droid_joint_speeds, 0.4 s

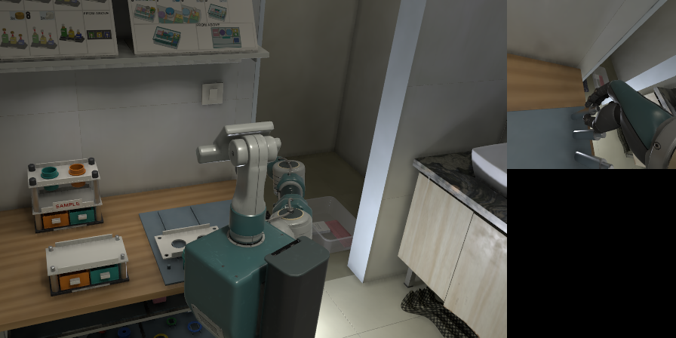R joints 81 51 -90 37 63 -55 53, 666 -593 101, 1 0 -100, 57 -82 0, 13, tips 15 34 124, 24 61 125, 6 62 125, -10 41 64, -21 39 57. Torso joints 686. Base. Camera -563 638 1092, 61 -64 -47, -70 -71 7

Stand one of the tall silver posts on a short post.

[0.17, 0.12, 0.02, 0.34, -0.09, -0.23, 0.06, 1.00, -0.002, -0.003, 0.000, 0.000, 0.000, 0.000, 0.000, 0.000, 0.000, 0.000, 0.000, -0.010, 0.001, 0.003, -0.006, 0.000, 0.000, 0.000, 0.000]
